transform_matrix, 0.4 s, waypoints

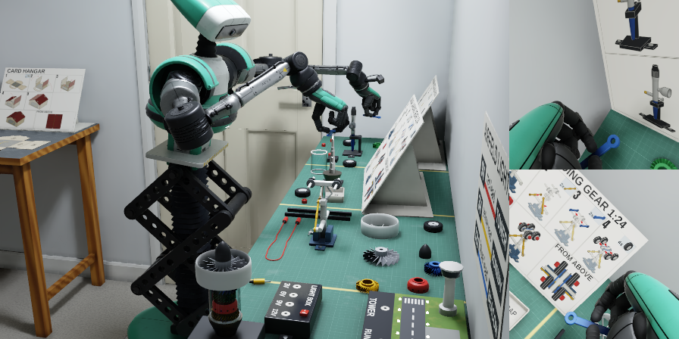R 478 -222 223, -1 1 -100, 97 25 -1, 0, tips 17 36 107, 19 55 108, 6 46 62, -10 43 56, -22 42 51. L 530 560 107, 2 0 -100, -47 -88 -1, 0, tips 17 -35 106, 19 -55 108, 6 -45 62, -10 -42 56, -22 -42 51. Base. Camera 695 -1825 617, -25 92 -29, 97 26 -2
right matrix: -0.255 0.967 -0.008 0.478 0.967 0.255 0.006 -0.222 0.008 -0.006 -1.000 0.223; gripper: 0.000; thumb: 0.017 0.036 0.107; index: 0.019 0.055 0.108; middle: 0.006 0.046 0.062; ring: -0.010 0.043 0.056; little: -0.022 0.042 0.051
left matrix: 0.884 -0.467 0.017 0.530 -0.467 -0.884 -0.001 0.560 0.015 -0.007 -1.000 0.107; gripper: 0.000; thumb: 0.017 -0.035 0.106; index: 0.019 -0.055 0.108; middle: 0.006 -0.045 0.062; ring: -0.010 -0.042 0.056; little: -0.022 -0.042 0.051
base: 0.000 0.000 0.000

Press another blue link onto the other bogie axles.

right matrix: -0.255 0.967 -0.008 0.478 0.967 0.255 0.007 -0.222 0.008 -0.006 -1.000 0.231; thumb: 0.018 0.041 0.104; index: 0.020 0.050 0.106
left matrix: 0.725 -0.689 0.014 0.520 -0.689 -0.725 -0.007 0.490 0.015 -0.004 -1.000 0.176; thumb: 0.017 -0.040 0.104; index: 0.020 -0.051 0.106; middle: 0.006 -0.044 0.063
